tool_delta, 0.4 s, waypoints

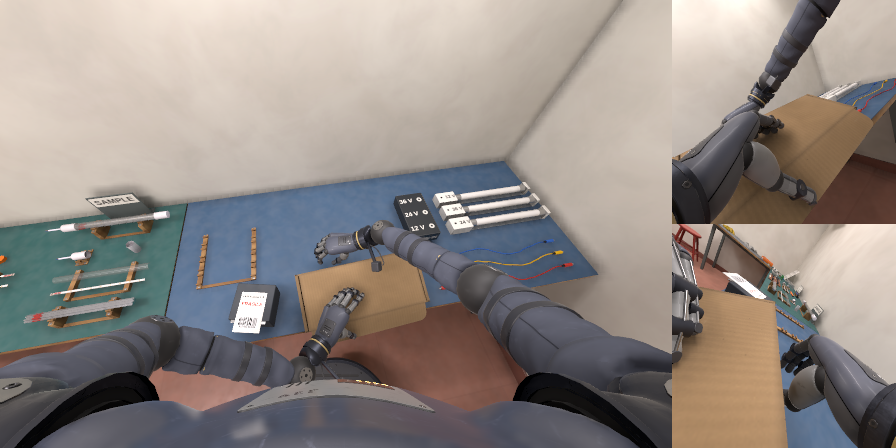R -27 754 368, -34 94 -3, -94 -34 1, 30, tips 15 24 124, 21 69 125, 4 70 125, -12 70 122, -27 72 109. L 56 741 194, 53 74 42, -22 60 -77, 96, tips 27 16 120, 21 -104 125, 4 -104 125, -12 -109 120, -28 -103 103. Base. Head 0 56. Camera 1593, 0 82 57, 100 0 0

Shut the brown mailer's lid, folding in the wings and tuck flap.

R499498501500500500501t500500500i500501500m500501500r500500500l500500500 L484487511501499501500t489497501i500510503m500505501r500505502l499500500 B500500500 E500500
